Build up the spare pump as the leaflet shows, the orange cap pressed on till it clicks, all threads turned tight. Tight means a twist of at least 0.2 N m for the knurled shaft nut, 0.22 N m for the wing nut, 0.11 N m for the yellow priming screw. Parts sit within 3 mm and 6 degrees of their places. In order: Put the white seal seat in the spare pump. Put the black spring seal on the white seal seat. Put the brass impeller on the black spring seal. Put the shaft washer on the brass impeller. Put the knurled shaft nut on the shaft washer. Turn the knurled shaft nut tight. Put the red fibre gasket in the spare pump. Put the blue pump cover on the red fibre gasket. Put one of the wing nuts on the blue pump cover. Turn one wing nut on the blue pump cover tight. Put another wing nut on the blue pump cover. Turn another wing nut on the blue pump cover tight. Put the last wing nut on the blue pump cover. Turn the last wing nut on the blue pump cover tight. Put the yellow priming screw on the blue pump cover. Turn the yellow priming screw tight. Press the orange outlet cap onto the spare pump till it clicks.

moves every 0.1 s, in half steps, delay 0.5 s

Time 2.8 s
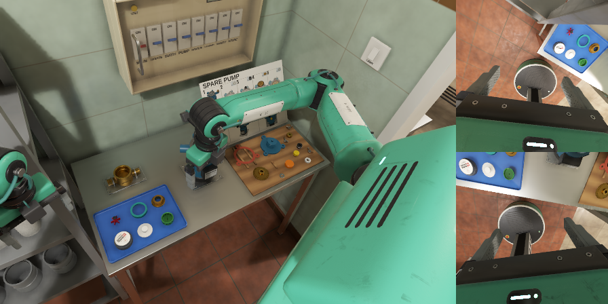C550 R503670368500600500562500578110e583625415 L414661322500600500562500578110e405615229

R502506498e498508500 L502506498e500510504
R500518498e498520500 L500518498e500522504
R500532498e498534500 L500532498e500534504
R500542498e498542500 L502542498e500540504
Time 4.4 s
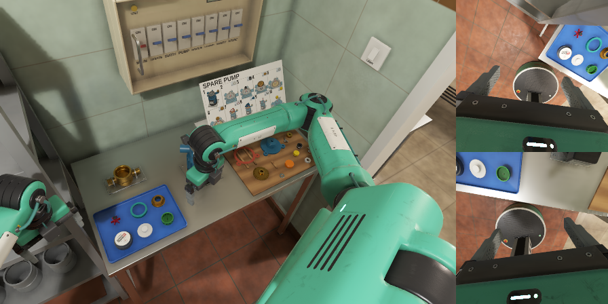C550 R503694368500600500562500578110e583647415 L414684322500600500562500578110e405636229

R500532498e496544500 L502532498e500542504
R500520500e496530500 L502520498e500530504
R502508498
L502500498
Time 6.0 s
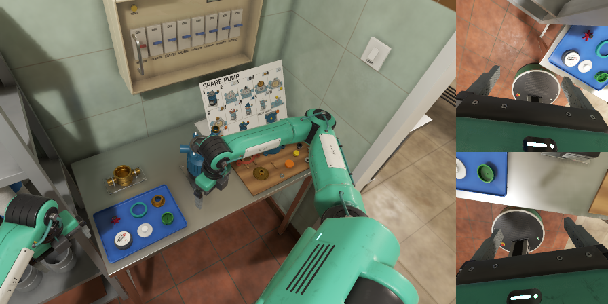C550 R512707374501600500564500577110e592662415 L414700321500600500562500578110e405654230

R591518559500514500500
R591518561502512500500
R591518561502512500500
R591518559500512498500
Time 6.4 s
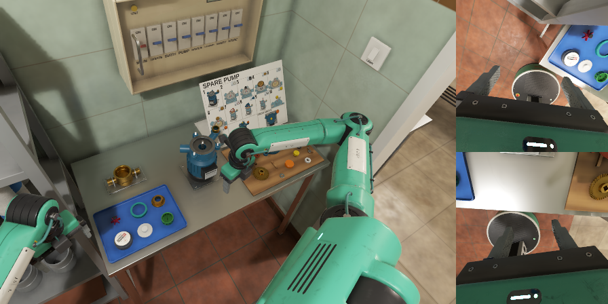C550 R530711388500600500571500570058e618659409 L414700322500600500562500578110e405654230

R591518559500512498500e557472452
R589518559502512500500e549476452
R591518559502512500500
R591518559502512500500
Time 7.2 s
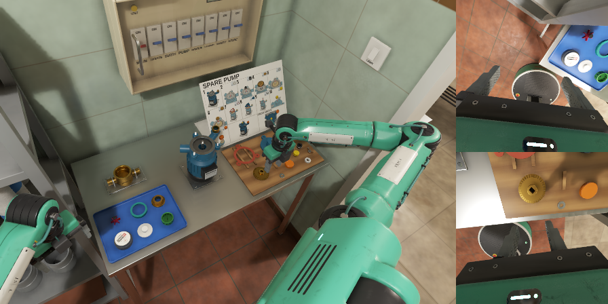C550 R568720414500600500583500556047e653644387 L414700322500600500562500578110e405655230

R589516559502512500500e507494489
R591518559502512500500e505500493
R586520555502512500500
R569526545502510500500
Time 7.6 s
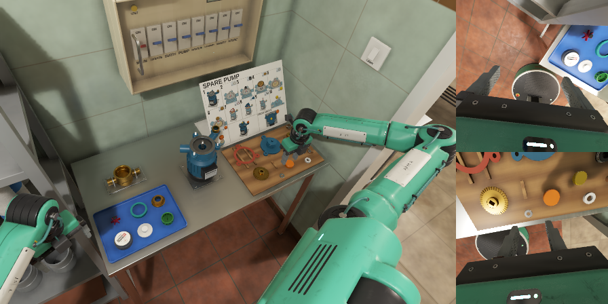C550 R587724428500600499587500549047e660639380 L414700322500600500562500578110e405654230

R549530529500508498500
R524520514
R506508503
R502500498502500500500
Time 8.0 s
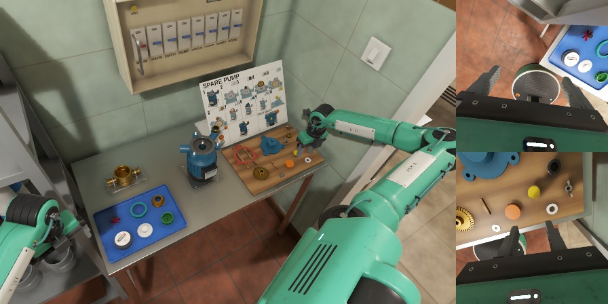C550 R606729441500600500591501541047e663637376 L414700322500600500562500578110e405654230

hold
hold
hold
hold
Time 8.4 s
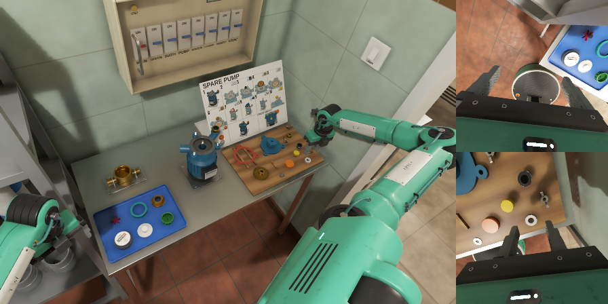C550 R614734447500600499593500537047e662638377 L414700322500600500562500578110e405654230

hold
R498496496
hold
R500496496
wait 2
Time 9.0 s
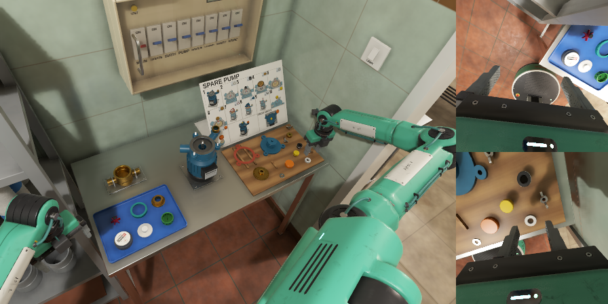C550 R615734447500600500593500537047e662638377 L414700322500600500562500578110e405654230

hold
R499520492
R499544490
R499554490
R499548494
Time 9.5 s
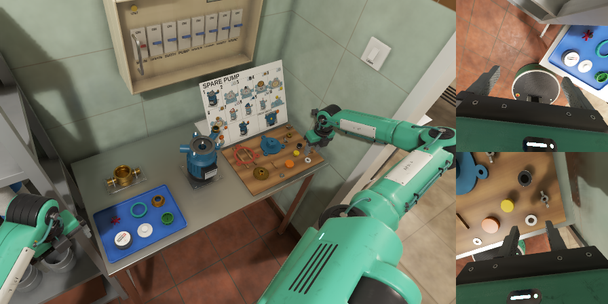C550 R614734447500600500593500537047e662638377 L414700322500600500562500578110e405654230

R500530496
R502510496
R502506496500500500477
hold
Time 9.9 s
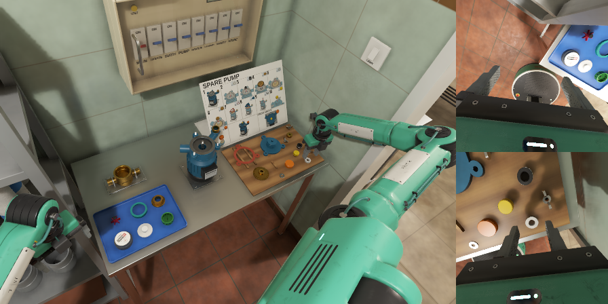C550 R614740446500600500593500537047e661639378 L414700322500600500562500578110e405654230

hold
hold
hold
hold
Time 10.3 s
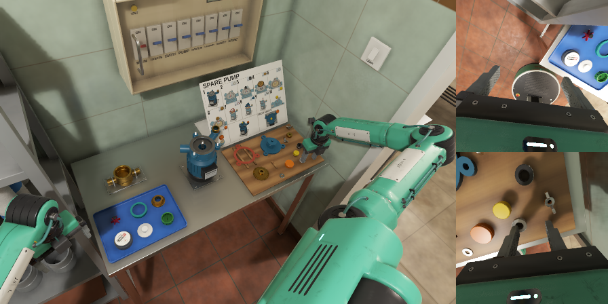C550 R614745446499600500593500536046e659640381 L414700321500600500562500578110e405654230

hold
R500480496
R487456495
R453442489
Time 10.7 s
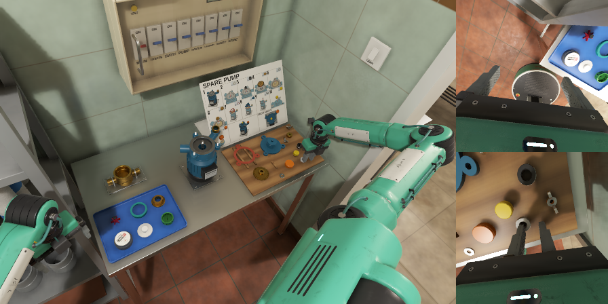C550 R613745445499600500593501536024e659640381 L414700321500600500562500578110e405654230

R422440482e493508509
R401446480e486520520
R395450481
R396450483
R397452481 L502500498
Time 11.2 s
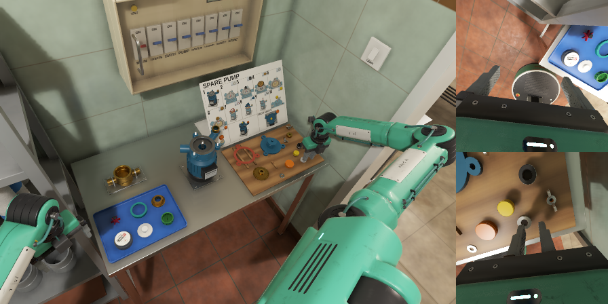C550 R613741445499600500593501537024e660639379 L414700322500600500562500578110e405654230

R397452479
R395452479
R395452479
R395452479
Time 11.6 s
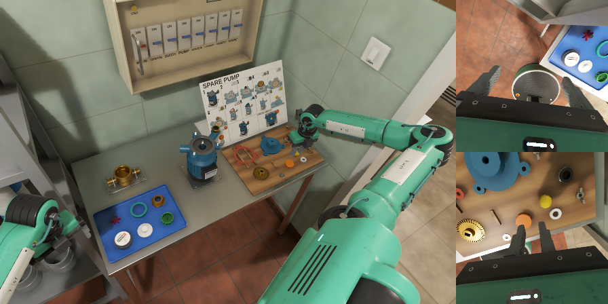C550 R594730442500600500593500537024e658641382 L414700322500600500562500578110e405654230

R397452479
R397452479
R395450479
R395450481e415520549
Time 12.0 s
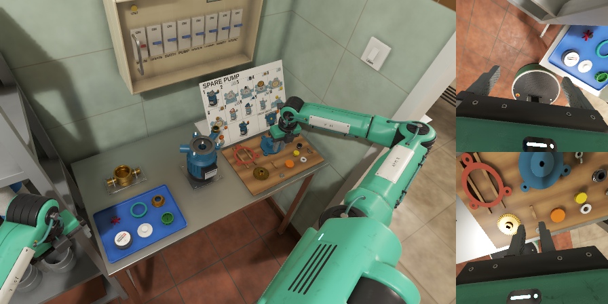C550 R572720438500600500593500537024e650646390 L414700322500600500562500578110e405655230

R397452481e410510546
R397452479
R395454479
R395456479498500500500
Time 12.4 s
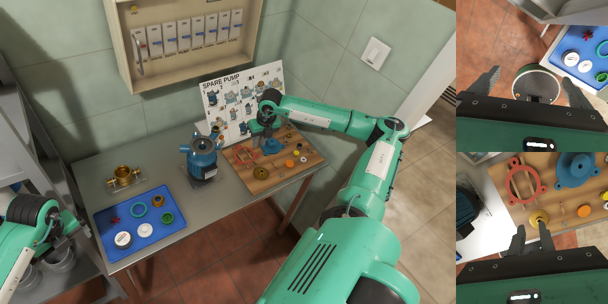C550 R550710434500600500593500537024e637652400 L414700322500600500562500578110e405655230

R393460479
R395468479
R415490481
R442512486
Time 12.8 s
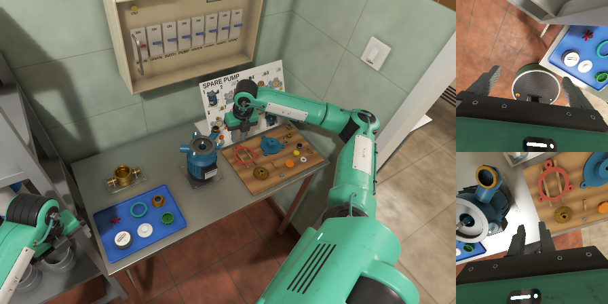C550 R528700430500600501593500537024e619655409 L414700322500600500562500578110e405654230

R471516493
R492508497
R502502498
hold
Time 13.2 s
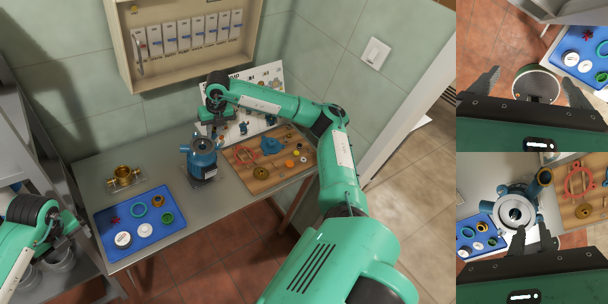C550 R505692426501600499593500537024e596656415 L414700322500600500562500578110e405654230

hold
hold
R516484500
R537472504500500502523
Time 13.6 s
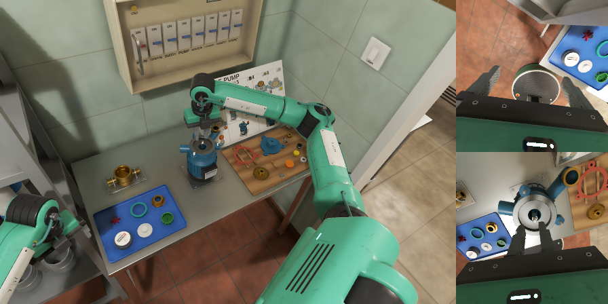C550 R497695424501600500593500537024e589657416 L414700322500600500562500578110e405654230

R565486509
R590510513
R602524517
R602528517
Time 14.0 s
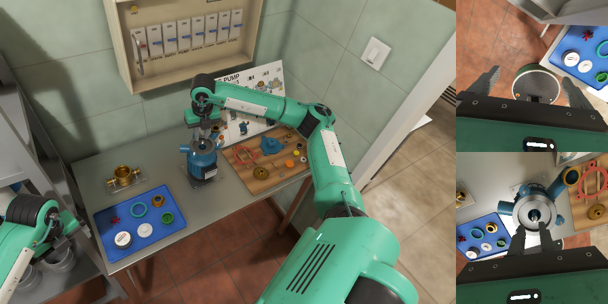C550 R497695424500600500593500537024e589657416 L414700322500600500562500578110e405654230

R600534515
R598536516502500498500
R598536516
R598538516
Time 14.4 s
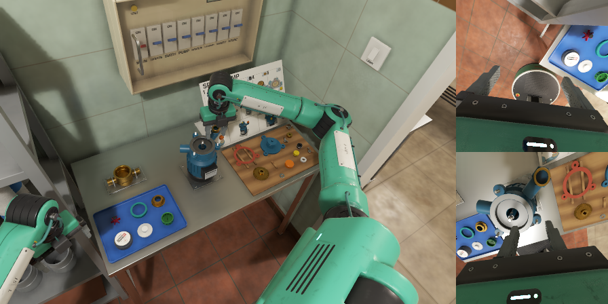C550 R512694427499600500593501537047e601656414 L414700322500600500562500578110e405654230

R598540516
R598540516
R598538516
R598538516
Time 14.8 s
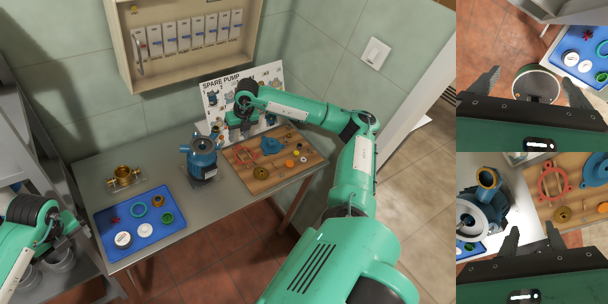C550 R533702431500600500593500537047e622655408 L414700322500600500562500578110e405654230

R598538514
R598538514
R596538516e542482461
R596540516
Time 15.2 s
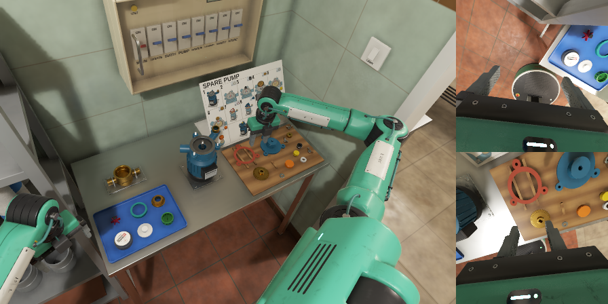C550 R554711435500600500593500537047e638651400 L414700322500600500562500578110e405654230

R596538516
R600540515
R598538516
R594538514
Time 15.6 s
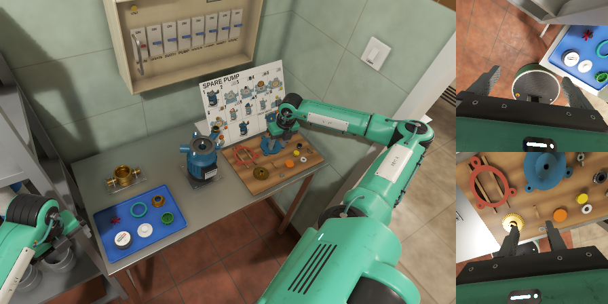C550 R575720439500600500593500537047e650645390 L414700322500600500562500578110e405655230

R574540510
R549540507
R522526502
R508510499
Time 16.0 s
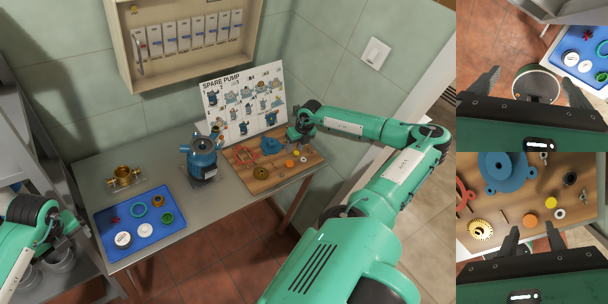C550 R595729443500600500593500537047e657641383 L414700322500600500562500578110e405655230

hold
R500498496
hold
R500498498
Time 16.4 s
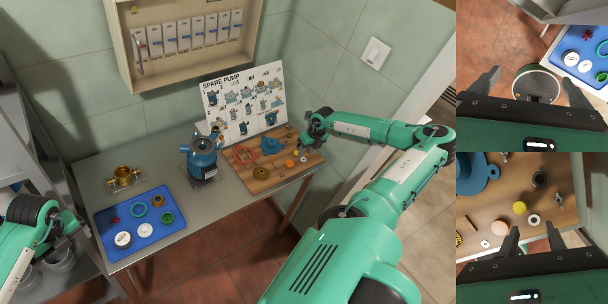C550 R609737446500600500593500537047e660639380 L414700322500600500562500578110e405655230

R500500498
R500512498
R500526498
R500532498
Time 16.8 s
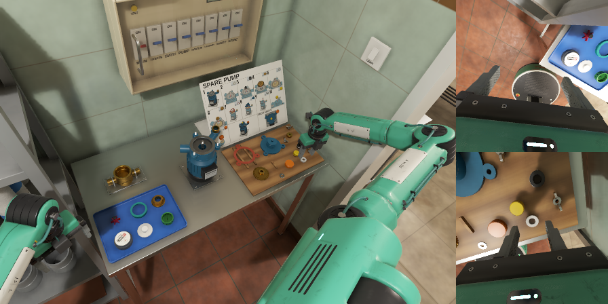C550 R609738446500600500593500537047e659639380 L414700322500600500562500578110e405655230

R500530498
R502518498
R502506498
hold
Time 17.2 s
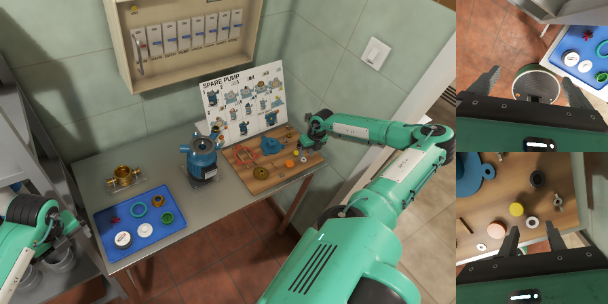C550 R609740446500600500593500536047e659639381 L414700322500600500562500578110e405655230

hold
R500498498500500500477
hold
hold
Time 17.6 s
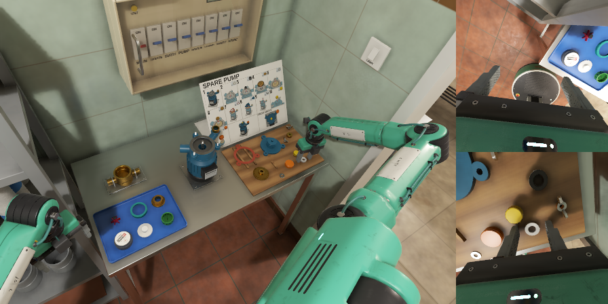C550 R609746446500600500593500536047e657641383 L414700322500600500562500578110e405655230

hold
hold
hold
R500472496
